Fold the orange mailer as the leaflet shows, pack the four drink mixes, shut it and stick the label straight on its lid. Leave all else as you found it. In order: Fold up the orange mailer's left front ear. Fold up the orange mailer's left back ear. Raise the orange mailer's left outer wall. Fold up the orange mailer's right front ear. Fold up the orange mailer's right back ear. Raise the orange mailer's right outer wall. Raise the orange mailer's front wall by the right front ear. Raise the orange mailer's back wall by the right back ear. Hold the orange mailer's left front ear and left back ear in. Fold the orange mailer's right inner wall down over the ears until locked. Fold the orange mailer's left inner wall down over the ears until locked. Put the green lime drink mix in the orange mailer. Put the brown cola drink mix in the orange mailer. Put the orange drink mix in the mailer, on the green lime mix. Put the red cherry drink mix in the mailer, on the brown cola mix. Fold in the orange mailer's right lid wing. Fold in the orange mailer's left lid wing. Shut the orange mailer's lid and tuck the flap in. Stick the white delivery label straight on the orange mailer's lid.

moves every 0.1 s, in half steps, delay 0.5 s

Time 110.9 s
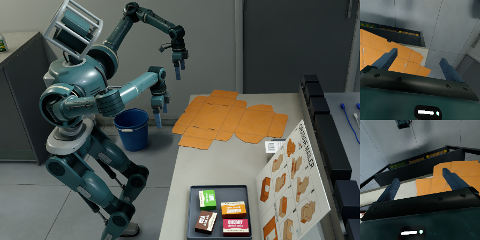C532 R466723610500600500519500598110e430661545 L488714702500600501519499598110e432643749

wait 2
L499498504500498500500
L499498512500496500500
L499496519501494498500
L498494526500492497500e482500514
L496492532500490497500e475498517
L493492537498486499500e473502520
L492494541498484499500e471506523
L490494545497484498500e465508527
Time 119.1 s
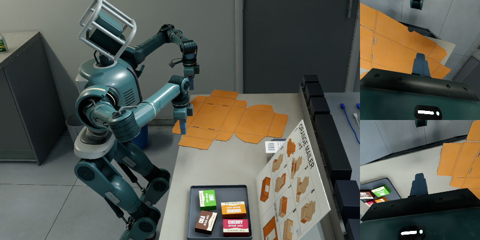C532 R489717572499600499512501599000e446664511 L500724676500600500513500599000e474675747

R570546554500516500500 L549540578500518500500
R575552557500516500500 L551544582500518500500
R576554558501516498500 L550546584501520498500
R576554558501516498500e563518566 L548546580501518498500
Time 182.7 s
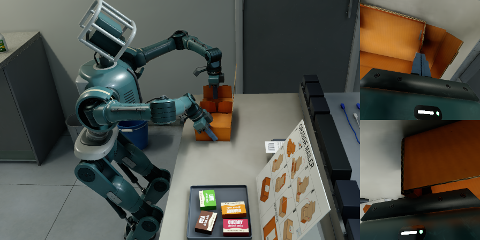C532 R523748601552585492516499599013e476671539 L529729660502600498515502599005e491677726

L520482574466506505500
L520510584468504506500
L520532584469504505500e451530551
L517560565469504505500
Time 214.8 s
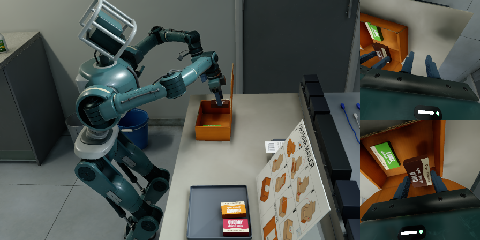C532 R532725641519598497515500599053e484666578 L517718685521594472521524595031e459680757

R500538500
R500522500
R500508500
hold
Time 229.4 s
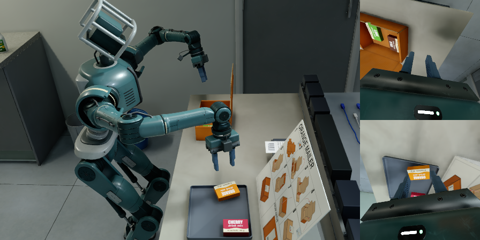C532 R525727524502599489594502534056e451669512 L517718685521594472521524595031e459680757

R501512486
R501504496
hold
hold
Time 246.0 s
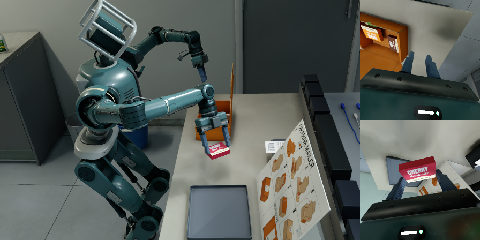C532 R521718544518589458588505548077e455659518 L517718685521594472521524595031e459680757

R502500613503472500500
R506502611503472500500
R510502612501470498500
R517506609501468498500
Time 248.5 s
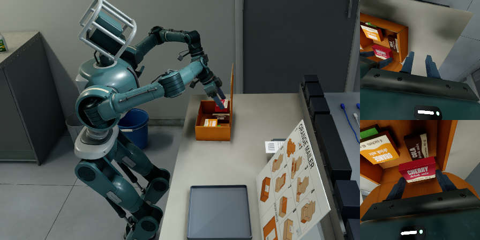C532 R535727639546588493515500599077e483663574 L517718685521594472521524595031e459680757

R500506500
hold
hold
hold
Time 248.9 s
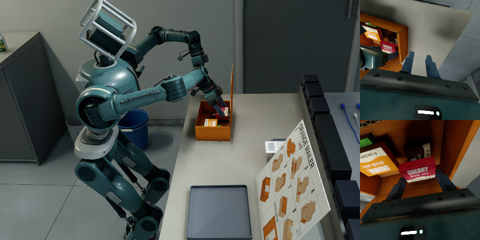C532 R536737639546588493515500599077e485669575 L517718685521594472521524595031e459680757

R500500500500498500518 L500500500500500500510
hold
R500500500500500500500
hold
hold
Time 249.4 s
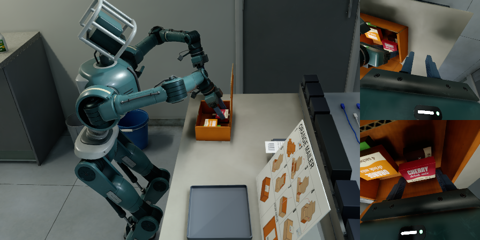C532 R536740639546588493515500599077e485670575 L517718685521594472521524595031e459680757

hold
R497488500
R494466501
R492446491502500501500
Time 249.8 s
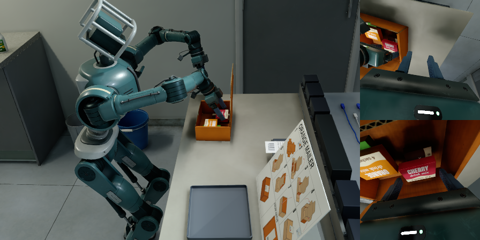C532 R536739639546588493515500599095e485670575 L517718685521594472521524595041e459680757

R488436476506498505500
R483444453513496509500
R480462426518494516500
R477474406523492519500
R477480399526492522500
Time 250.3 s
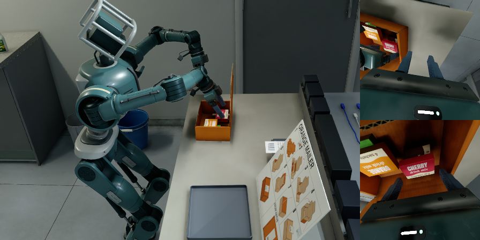C532 R535735639546588493515500599095e485668574 L517718685521594472521524595041e459680757

R477482409523494519500
R481484424520494517500
R487490451513496512500
R495496476
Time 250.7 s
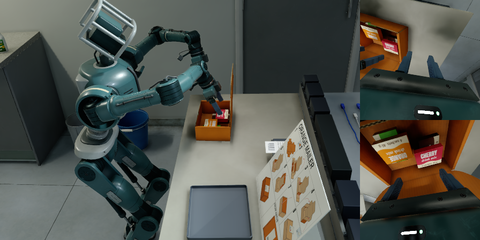C532 R531725627539592504512491599095e482663559 L517718685521594472521524595041e459680757

hold
hold
R500500500
R500496500e499488502 L500496500
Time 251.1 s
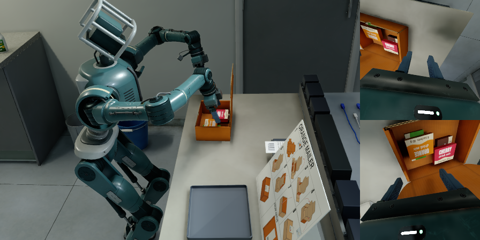C532 R527721609526594521509476597095e473667535 L517718685521594472521524595041e459680757

R500484500e497476500 L500482500e500484500
R500466500e498466499 L500466500e500470500
R500452500e498458499 L500454500e501458498
R500450500e500456500 L500452500e501456498
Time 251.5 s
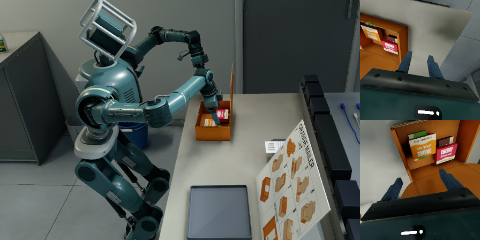C532 R526720608524594522509475596095e472668533 L517718685521594472521524595041e459680757

R500454500e500458500 L500454500e500458500
R500460500e500460500 L500458500e500458500
R500464500e498462499 L500462500e500462500
R500472500e501466498 L500472500e499466502
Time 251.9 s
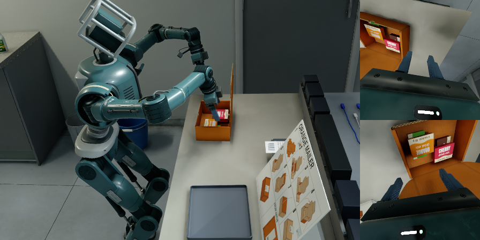C532 R526715607524594522509475596095e471664533 L517713685521594472521524595041e459677757

Re501478498 Le499478502
hold
R500502500
hold
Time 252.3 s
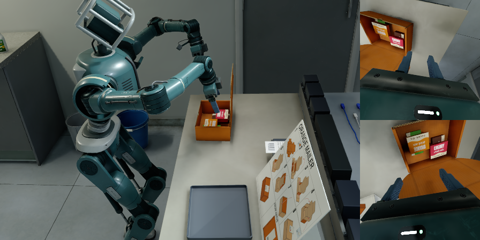C532 R526706607524594522509475596095e471655533 L517703685521594472521524595041e459668757

hold
R499500494499492492497 L501518481504498501500
R497504488498486486500 L504540461512498501500
R497508480495480479497 L505562442517496500500
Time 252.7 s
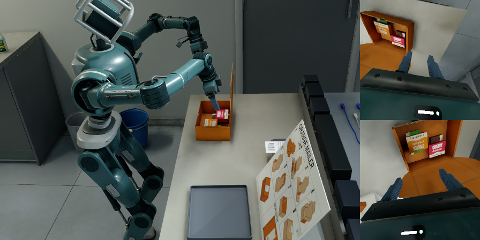C532 R526703608524594522509475596095e472650533 L517701685521594472521524595041e459663757

R497510478496476475497 L505572432520496500500
R492510477496474472497 L503578428520496500500
R489510475495474474497 L505574429519494501500e580504422
R486510472495474474497 L505564439516494502500
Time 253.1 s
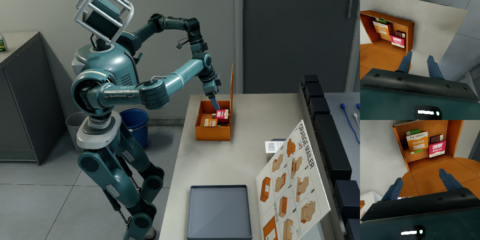C532 R526703607527594522505476597092e471650532 L517704682521594474520522596041e461663757

R482512470495474474497 L504548454513496499500
R476514462495474476497 L501526476
R472518454496474482497 L499510492503500500500
R482518450501486496497e445514457
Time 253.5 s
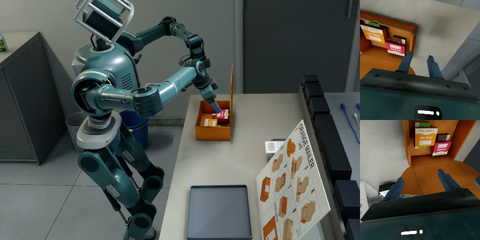C532 R525705602540588526484479596086e466652524 L518719668521597489517508598041e476664746

R497520450506500512497
R518516461508512523497
R533514475509518529497
R542508486509520532497
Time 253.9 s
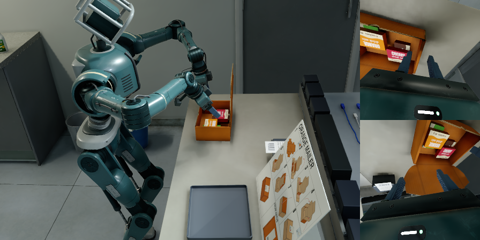C532 R521708595549581531462487592080e457656515 L519728660521598497514500599041e487666733

R546508492509522532497
R550508492508522530497
R555508493509524529497
R558508495509524529497
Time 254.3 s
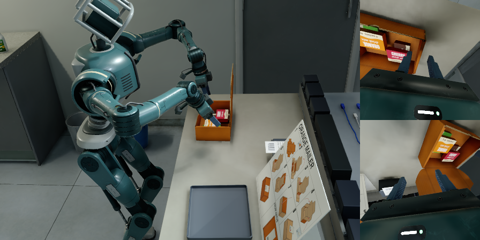C532 R522712586542584534465480592074e449659509 L519728660521598497515500599041e487666733

R557508497509522529497
R550506497508518523497
R540504497505516516497
R522504497501510508497
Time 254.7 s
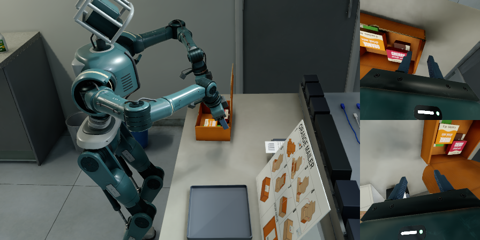C532 R532714584527590534486469594068e458659515 L519728660521598497515500599041e487665733

R508502499500504503497
R503500500500502500497
R500500500500500500497
R500500500500500500497
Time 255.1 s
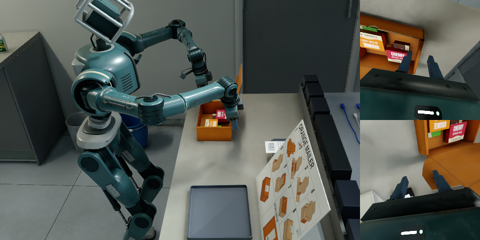C532 R543715583515592536506463593062e468661525 L519728660521598497515500599041e487665733

R500500500500500500497
R501500498498500499497
R501500498498500499497
R500500500500500500497
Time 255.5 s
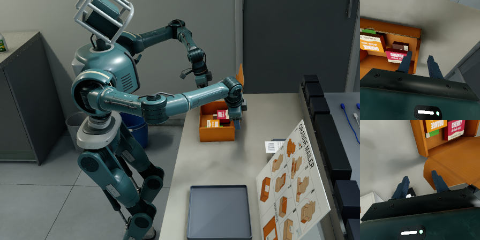C532 R545715583514592536510462592056e471662528 L519728660521598497515500599041e487665733

R500500500500502500497
R502502501500502500497
R503500500500500500497
R502500501500500500497
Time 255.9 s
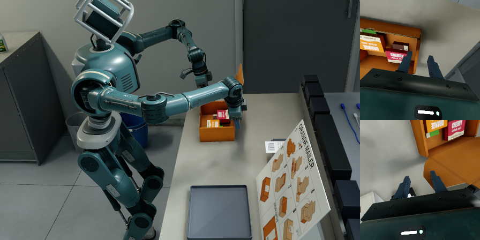C532 R545715583514592536510463592050e471661528 L519728660521598497515500599041e487665733

R500500500500500500497
R500500500500500500497
R501500498500500500497
R500500500500500500497
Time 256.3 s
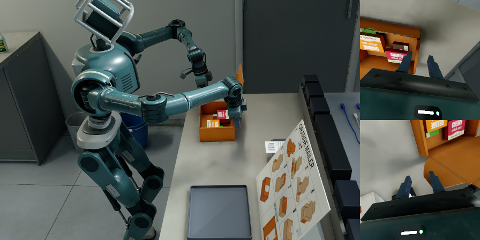C532 R545715583514592536510463592044e471661528 L519728660521598497515500599041e487665733

R500502500500500500497
R500502500500500500497
R500500500500500500497
R500500500500500500497
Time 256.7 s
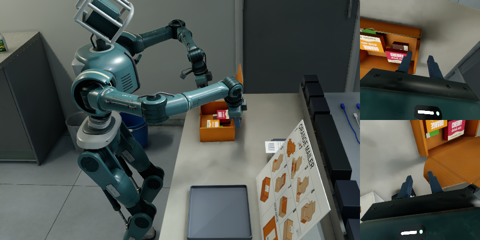C532 R545715583514592536510463592038e471661528 L519728660521598497515500599041e487665733

R502500501500500500497
R503500500500500500497
R500500500500500500497
R500500500500500500497
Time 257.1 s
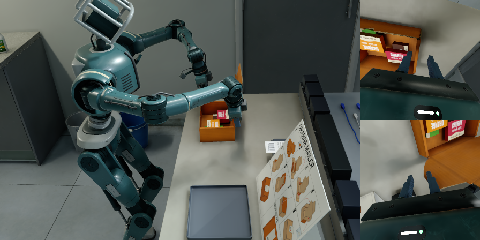C532 R545715583514592536510463592032e471662528 L519728660521598497515500599041e487665733

R500500500500500500497
R500500500500500500497
R500500500500502500497
R501500498500502500497
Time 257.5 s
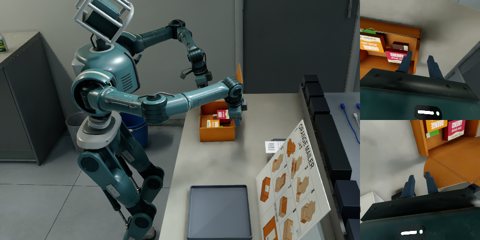C532 R545715583513592536510463592026e471662528 L519728660521598497515500599041e487665733

R503500500500500500496 L501502498
L500508493500494500500
L499518487500488500500
L499532487500488500500
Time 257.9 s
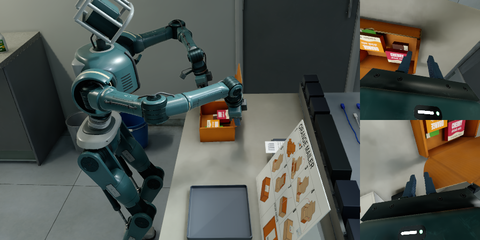C532 R545715583513592536510463592020e471662528 L519728660521598497515500599041e487665733

L499540492500492500500
L499538494
L500530497500498500500
L500516500
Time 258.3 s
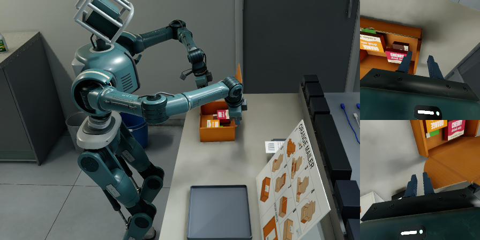C532 R545715583513592536510463592016e471662528 L519729659521598498512500599041e488666732

hold
hold
L500500500500500500467
hold
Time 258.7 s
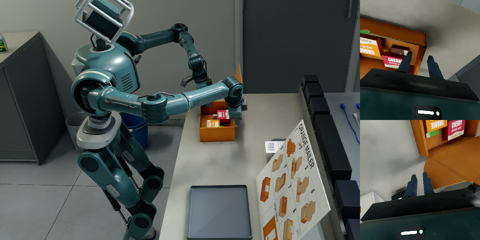C532 R545715583513592536510463592016e471662528 L519736657521598499507500600041e490669730

hold
hold
hold
hold
R502502501
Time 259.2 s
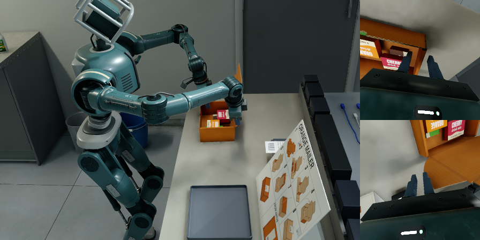C532 R545715583513592536510463592016e471662528 L519738657521598499506500600036e490670729

R510502507500496500500 L501502498497500500497
R518502513500492500500 L501504498
R517500517500488500500 L500508500500500500500
R505500521500488497500e509494514 L500512500
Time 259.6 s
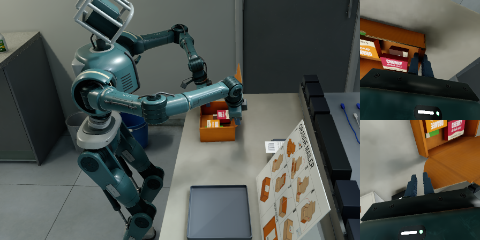C532 R545715583513592536510463592016e471662528 L519738657521598499506499600009e490670729

R477500515499492492500
R451500513498498486500 L500514500
R447500518497500478500
R456502530495502469500
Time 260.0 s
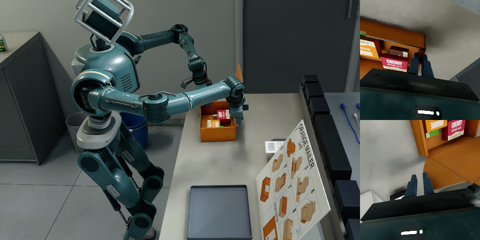C532 R546715584512592536508463592016e472662531 L519738657521598498506500600009e489671730

R469502542494502464500
R478500551492502464500
R481500553486504465500
R481500553484506468500
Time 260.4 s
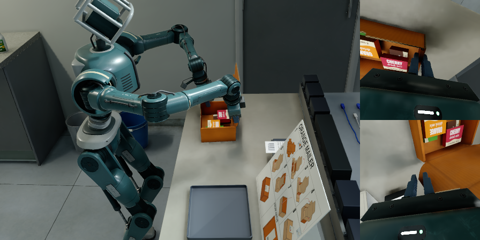C532 R542715587515592536500463593016e470660528 L519738657521598499505500600009e490671729

R498500553482508470500
R522500551485510474500
R544500545487510483500
R554500535490508493500
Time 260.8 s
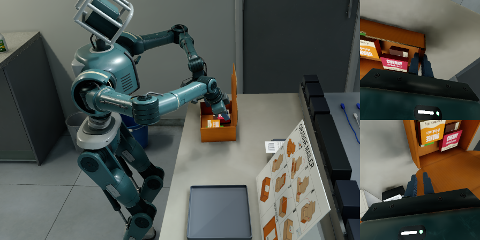C532 R534715595538587532493468595016e464657522 L519738657521598499505500600009e490671729

R542500521494504498500
R524502508
hold
R504500501
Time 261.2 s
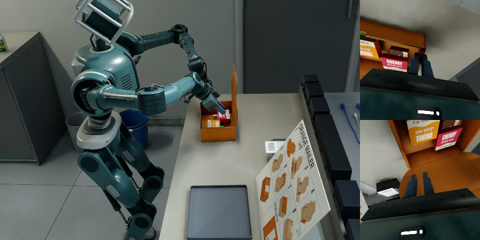C532 R533715607558579519492482598016e471654530 L519738657521598499505500600009e490671729

hold
R503500500
hold
hold
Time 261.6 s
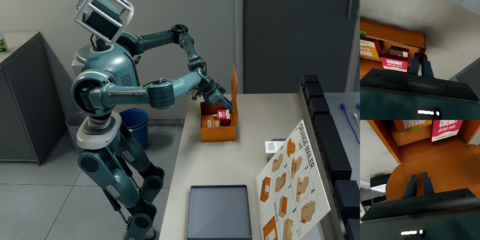C532 R541715612561578513495487599016e476654539 L519738657521598499505500600009e490671729

R501502498
R502502497
hold
R503502500
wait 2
R480502503500502500518
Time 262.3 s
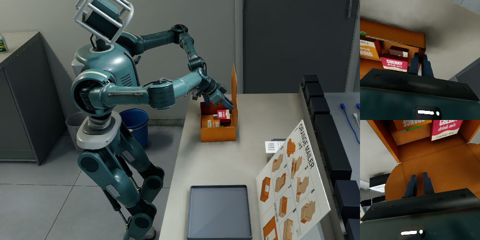C532 R542715612562578513495487599016e476654539 L519738657521598499505500600009e490671729

R456502505
R439502502498500506500e489484487
R431504496497502515500e490478493
R430508491494504525500
R436512485494506532500
R451522476491506536500
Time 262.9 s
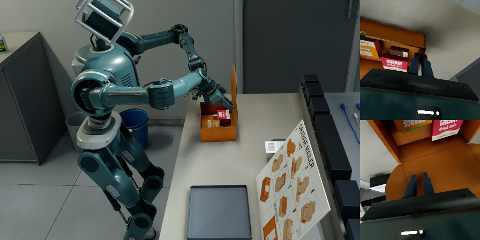C532 R540716612562578513496487599020e476654538 L519738657521598499505500600009e490671729

R462532467491504536500
R471544461491504536500
R477550463491504533500
R486558475493502522500 L502510501
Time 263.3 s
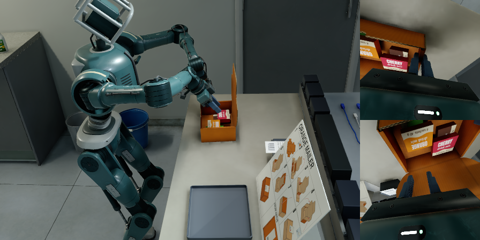C532 R526716611554584510499489599034e474651536 L519738657521598499505500600009e490671729

R494562488496502512500 L502508501
R499558494 L500504500
R501546498 L500502500
R500526500
